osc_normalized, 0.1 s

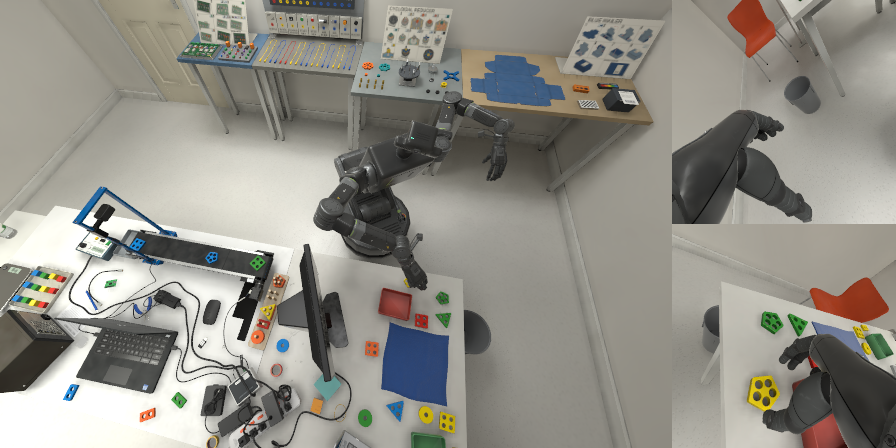R 598 -181 60, 0 0 -100, 94 34 0, 65, tips 15 7 124, 24 87 125, 6 86 125, -10 40 66, -21 39 59. L 247 472 73, 1 0 -100, -91 42 0, 96, tips 15 12 123, 21 -106 124, 4 -106 125, -13 -107 122, -28 -104 102. Base. Camera 769 -576 1163, -44 15 -88, 39 92 -3

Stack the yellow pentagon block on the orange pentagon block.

[-0.002, 0.004, -0.049, 0.000, 0.000, 0.000, -0.35, 0.000, 0.000, 0.000, 0.000, 0.000, 0.000, 0.000, 0.000, 0.000, 0.000, 0.000, 0.000, 0.000, 0.000, 0.000, 0.000, 0.000, 0.000, 0.000, 0.000, 0.000, -1.00, 0.000, 0.000, 0.000, 0.000, 0.000, 0.000, 0.000, 0.000, 0.000, 0.000, 0.000, 0.000, 0.000, 0.000, 0.000, 0.000, 0.000, 0.000]
